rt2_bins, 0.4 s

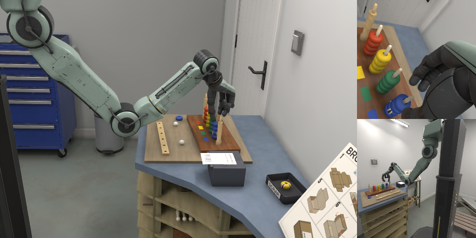R 695 179 970, 0 0 -100, 76 65 0, 41, tips 19 26 149, 31 86 150, 8 86 150, -13 48 80. Base. Camera 391 -1043 1474, 11 91 -39, 99 -10 4

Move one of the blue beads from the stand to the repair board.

0 128 128 101 128 128 128 164 128 128 128 128 128 128 128 128 128 128 128 128 128 128 128
